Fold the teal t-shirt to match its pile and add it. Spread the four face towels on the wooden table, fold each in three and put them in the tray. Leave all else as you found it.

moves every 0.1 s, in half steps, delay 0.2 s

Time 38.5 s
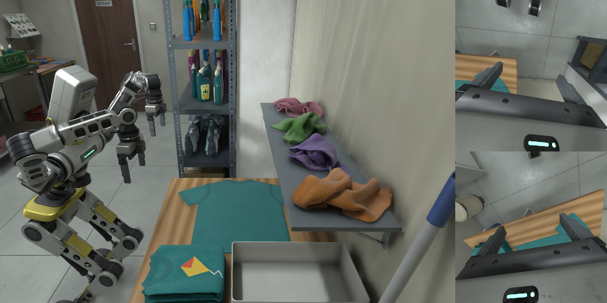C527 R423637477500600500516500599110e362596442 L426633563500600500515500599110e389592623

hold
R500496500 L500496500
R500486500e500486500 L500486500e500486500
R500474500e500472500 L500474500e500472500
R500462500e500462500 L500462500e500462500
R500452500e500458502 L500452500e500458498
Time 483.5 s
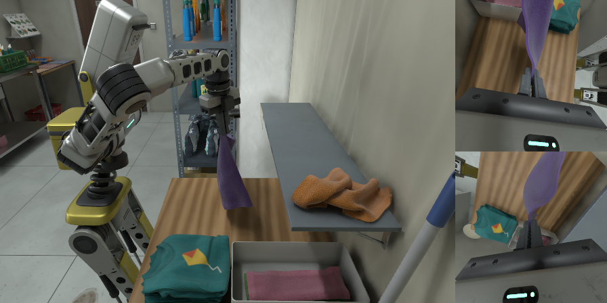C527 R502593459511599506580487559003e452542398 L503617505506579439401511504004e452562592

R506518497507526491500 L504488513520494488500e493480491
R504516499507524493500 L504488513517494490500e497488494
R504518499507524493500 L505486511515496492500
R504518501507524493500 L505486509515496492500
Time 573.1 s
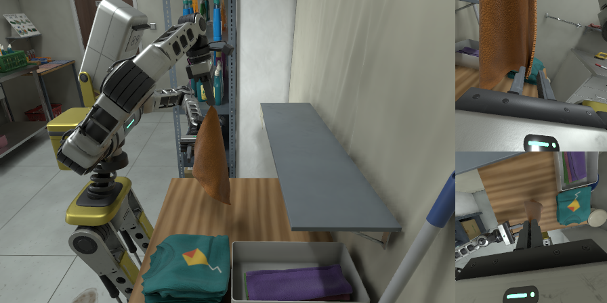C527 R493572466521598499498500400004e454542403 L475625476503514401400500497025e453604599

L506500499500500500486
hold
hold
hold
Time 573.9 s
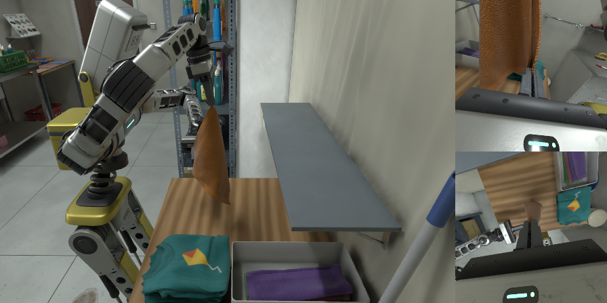C527 R493572466521598499498500400004e454542403 L476625475503514401400500497003e455604598

R498502498500502500500 L503500504502500500500
R499502496500506502500 L507500509506500501500
R499504494502508502500 L511500511508502499500
R499504494502510502500 L512500514508502499500
R499506494500512502500 L514500516510502501500
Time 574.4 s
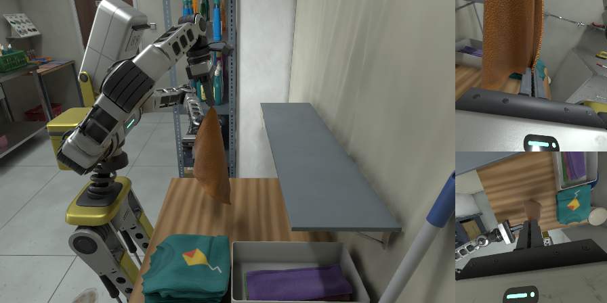C527 R493572465521598499495500400004e454542403 L477625476503516401400500497003e455602598

R497506494500512502500 L516500518510502501500
R497508494502512502500 L518500518510502499500
R499508492502514502500 L516500518512502500500
R499508492501516504500 L518498518514502500500
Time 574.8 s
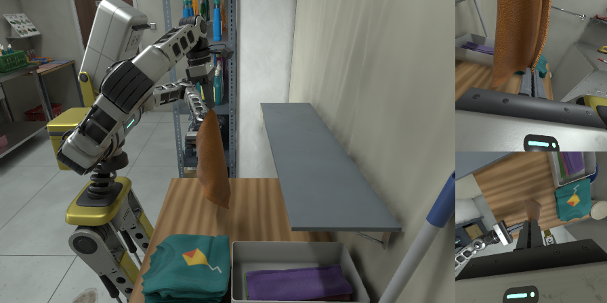C527 R492573464519598497486500401004e454542402 L480625480501523403400500499003e455595599

R497510492501516504500 L519496521514502500500
R499512492502516502500 L519496521514502500500
R499512492502516502500 L519496521514502500500e499458496
R499512494500518502500 L519494521514502500500
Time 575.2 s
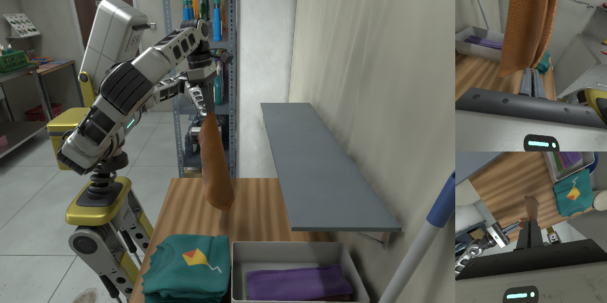C527 R492575462517599497477501403003e454542401 L484624483500532405400500500003e454587599

R501514494499520504500 L519494521516502500500
R503514494501520504500 L519494521516502500500
R503514494501520504500 L520494519516502498500
R503516494502520502500 L518494518516504500500
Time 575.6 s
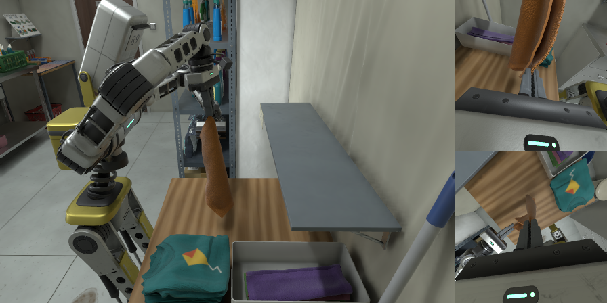C527 R492578461514599495464500407003e454542401 L488623488499542409400500501003e454579598

R504516497502520502500 L517494520516504500500
R506516497501520504500 L516494520518504500500
R508516499501520504500 L514492518518502498500
R508516499502520502500 L514492518518502500500
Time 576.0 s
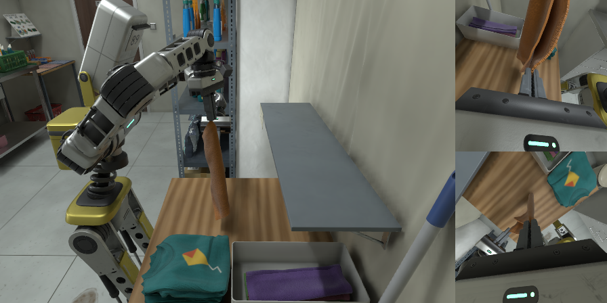C527 R493582459511599494449501414003e454543400 L493621493497554416400500504003e454572596

R510516497502522502500 L512494518518502500500
R510516497506522499500e497500496 L512494518519500494500e497480492
R512518500511522495500 L512492518519498490500e492484497
R510518497511522493500 L512490518520496488500e490484499
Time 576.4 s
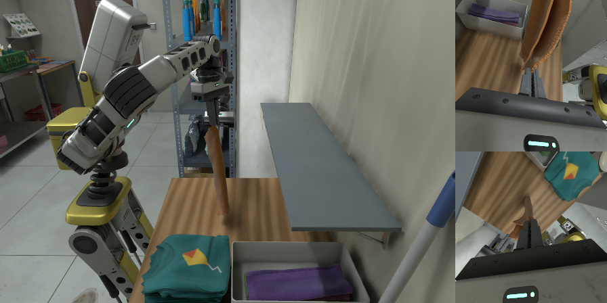C527 R494585459508600494438500422003e456544400 L495620497496564423400500505003e454565593

R510518497511524491500 L512490518520496488500e492484497
R512518498511524491500 L512490518520496488500e492484497
R510518497511522493500 L510490517520496488500e494486497
R510520497511522493500 L510488517520496488500e494486497
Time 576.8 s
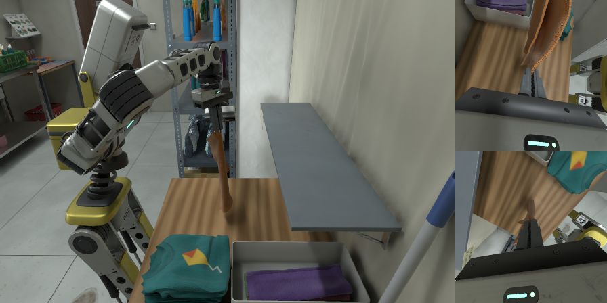C527 R497589459513599501424510436003e454545397 L498618501504575434400508503003e452562592

R510520499511522493500 L510488517519496490500
R510520499511520493500 L512488516517496490500
R510522499511520493500 L512488516518496488500e495482491
R510522499511520493500 L510488515517496490500e497490494
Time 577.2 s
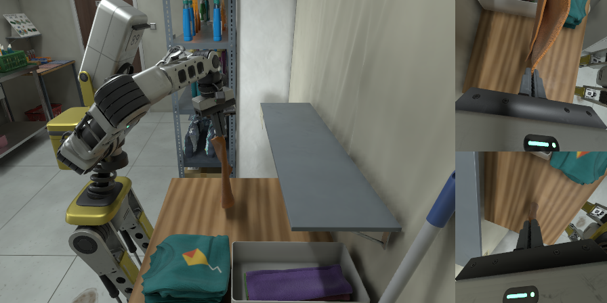C527 R500594458518598507416519450003e453546393 L500615505512583446401515501003e450558591

R510520499509520493500 L508488513517496490500e497486492
R508520499509518493500 L511486511515496490500e496480487
R508520501509518493500 L509486511515496490500
R508520501509518495500 L509486511515496492500
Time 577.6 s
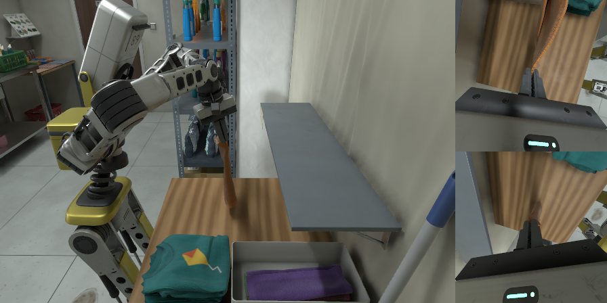C527 R502598458523597510411526462003e452548390 L502613508519588456402522501003e450555589

R508518501509516495500 L509486511515496492500
R508518503509514495500 L509488509513498492500
R508516501507514495500 L505490507511498493500e501492492
R506516503506512497500 L505490507511498493500e503498494
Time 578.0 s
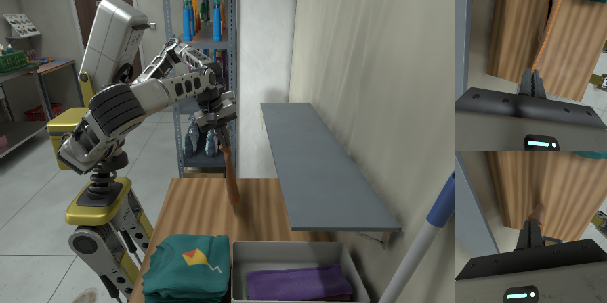C527 R503603458530595514408532477003e452549388 L505610510527591468404529501003e448550586

R506514503506512497500 L505490507511498495500e503496494
R504512503504510497500 L505490505509498495500
R504510503504508497500 L506492503507498495500
R502506502502506498500
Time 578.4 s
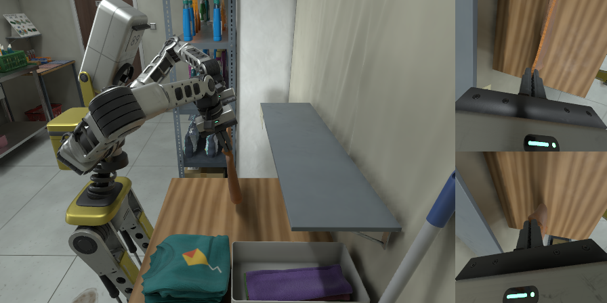C527 R505606459533593515407535487003e452550387 L506608512531592476405532502003e449549585

hold
R500500500
hold
hold
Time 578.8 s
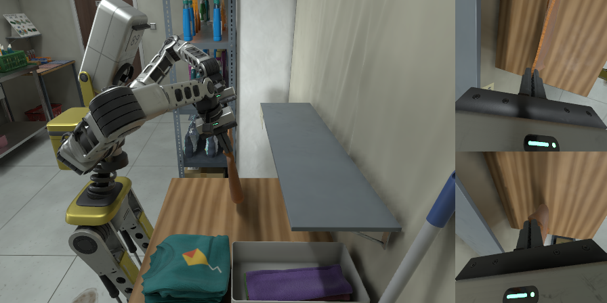C527 R505607459535593515407536491003e452550387 L506607512533592478406534502003e449547583

hold
hold
hold
hold
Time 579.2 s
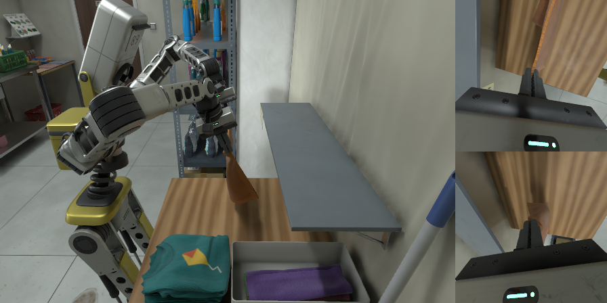C527 R505607459535593515407536490003e452550387 L506607512533592478406534502003e449547583

hold
hold
hold
hold
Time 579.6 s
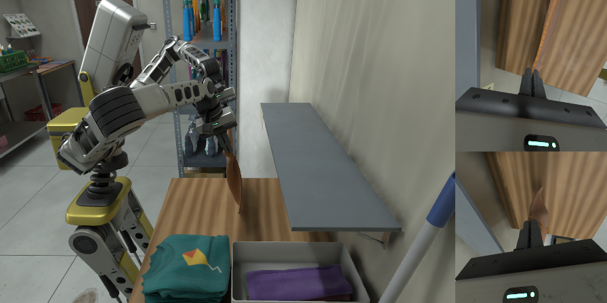C527 R505607459535593515407536490003e452550387 L506607512533592478406534502003e449547584

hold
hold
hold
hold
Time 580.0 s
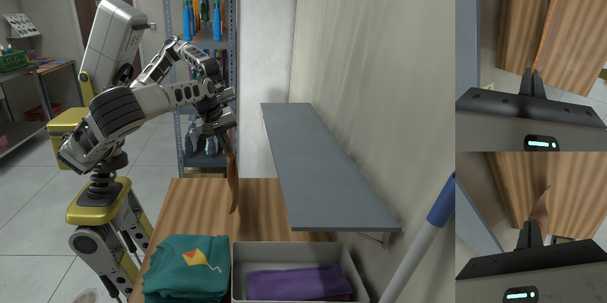C527 R505607459535593515407536490003e452550387 L506607512533592478406534502003e449547584

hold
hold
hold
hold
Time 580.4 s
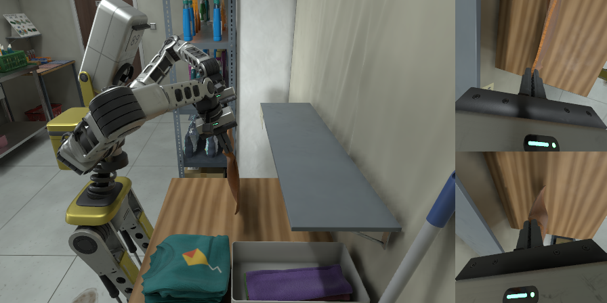C527 R505607459535593515407536490003e452550387 L506607512533592478406534502003e449547584

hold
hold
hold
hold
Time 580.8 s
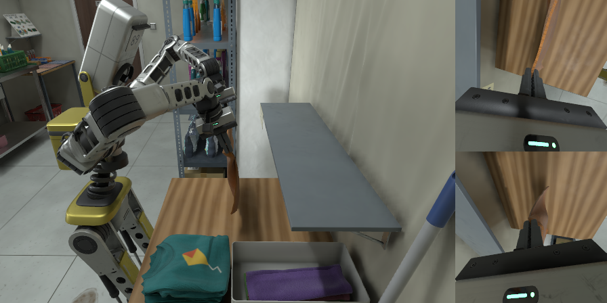C527 R505607459535593515407536490003e452550387 L506607512533592478406534502003e449547584

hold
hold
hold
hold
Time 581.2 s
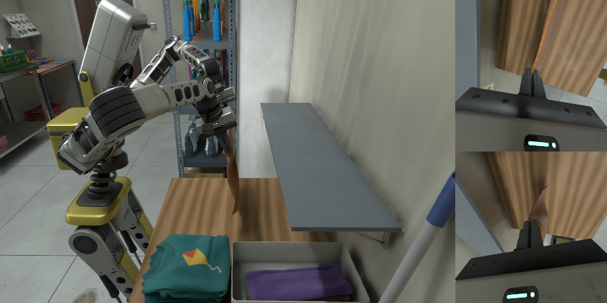C527 R505607459535593515407536490003e452550387 L506607512533592478406534502003e449547584

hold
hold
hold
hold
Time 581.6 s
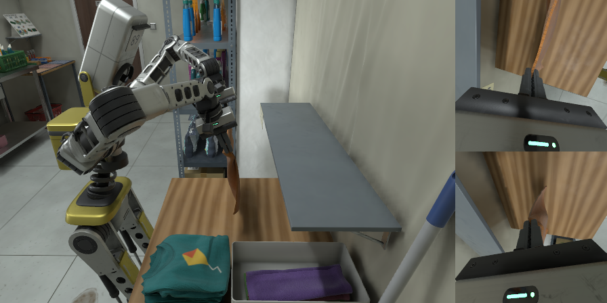C527 R505607459535593515407536490003e452550387 L506607512533592478406534502003e449547584

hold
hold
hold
R510500499500500498500 L510502503500500498500
R520502499499500496500 L520502505501500494500
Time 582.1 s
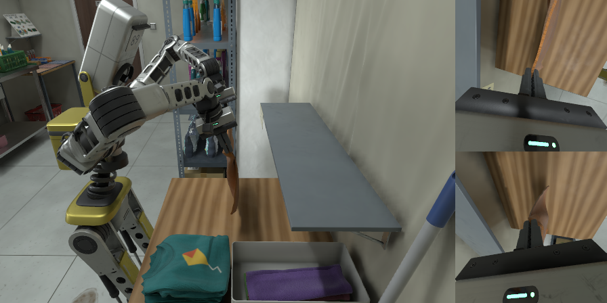C527 R505607459535593515407536490003e452550387 L506607512533592478406534502003e449547584

R531508498497500494500 L529506506501500492500
R537510497497502492500 L535510507499500490500
R539514495497502490500 L539514507500500488500
R541516495495500489500 L539518507500500488500
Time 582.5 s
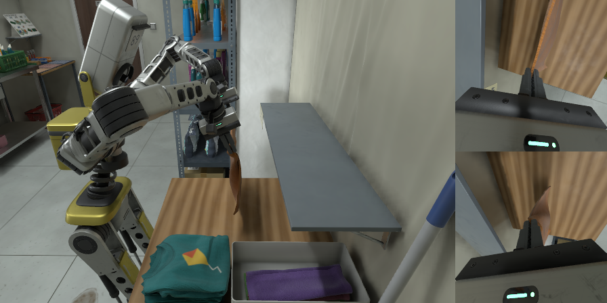C527 R509608459537592514408539490003e453551389 L510608513536591479407537502003e450548583

R537522497495500489500 L538520505500500488500
R535526496497500490500 L536524505500500488500e520524505
R533530494499500490500 L532530504500500488500e520528505
R529534494499500490500e509510505 L530536504500498488500e520530505
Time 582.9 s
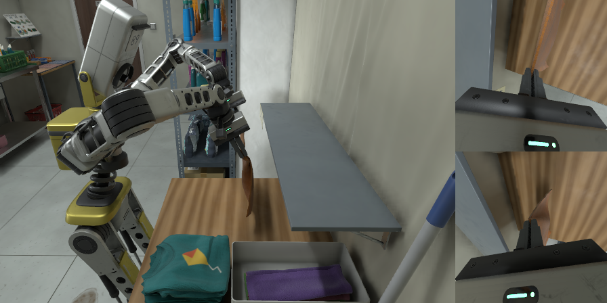C527 R517612458544589511411545489003e456552391 L518611514543588478410544502003e452550583

R519538494499500492500e509508505 L520538503501500490500e517532506
R508538497499500494500 L510538503501500492500
R498542498 L497540504
R488544496 L490542503
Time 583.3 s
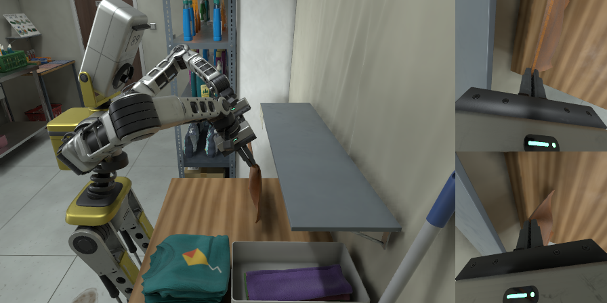C527 R523619457549586511414550488003e459555392 L524619514550584478414551502003e457557584

R482542498 L483542504e507524511
R480540497e507520491 L479540503e506532517
R476538497e508530485 L477538503
R474536497500500502500e508536483 L475534503500500502500
